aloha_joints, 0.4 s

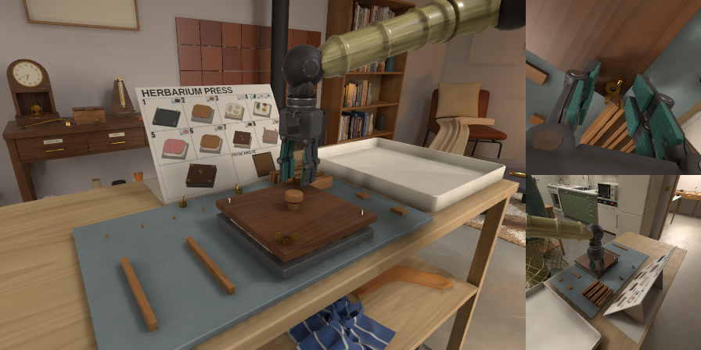R joints 112 58 55 102 98 73 -40, 734 -389 908, 0 -1 -100, 98 -19 0, 42. Torso joints 640. Base. Camera 539 235 1140, 39 -86 -34, -91 -42 1
[1.957, 1.016, 0.960, 1.782, 1.711, 1.266, -0.697, 0.38, 0.640, 0.000, 0.000, 0.000]

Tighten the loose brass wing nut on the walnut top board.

[1.940, 1.024, 0.987, 1.783, 1.702, 1.281, -1.514, 0.38, 0.638, 0.000, 0.000, 0.000]
